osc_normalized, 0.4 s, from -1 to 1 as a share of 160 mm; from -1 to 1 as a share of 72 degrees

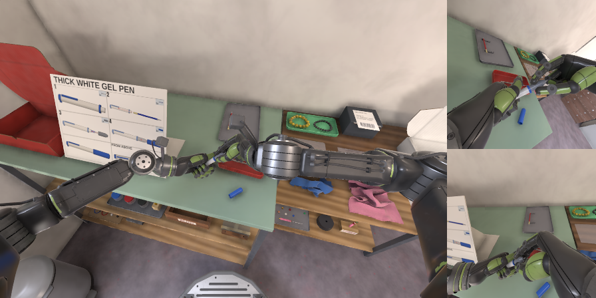R 434 8 154, 10 68 -72, 95 -29 -13, 2, tips 14 38 124, 25 54 125, 6 55 125, -10 42 56, -22 42 51. L 407 14 82, -46 -81 -35, -88 41 21, 0, tips 54 -100 78, 23 -46 56, 6 -44 53, -12 -42 47, -29 -42 44. Base. Head 0 49. Camera 100 0 569, 66 0 -76, 0 -100 0

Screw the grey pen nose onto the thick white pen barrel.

[0.003, 0.006, -0.005, 0.065, 0.435, -0.469, 1.00, 0.000, 0.000, 0.000, 0.000, 0.000, 0.000, -0.002, -0.008, -0.003, 0.000, 0.000, 0.000, 0.000, 0.000, 0.000, 0.001, 0.004, 0.000, 0.000, 0.000, 0.000, 1.00, 0.000, 0.000, 0.000, 0.000, 0.000, 0.000, 0.000, 0.000, 0.000, 0.001, 0.002, 0.017, 0.001, 0.006, 0.019, 0.000, 0.000, 0.000, 0.000, 0.000]
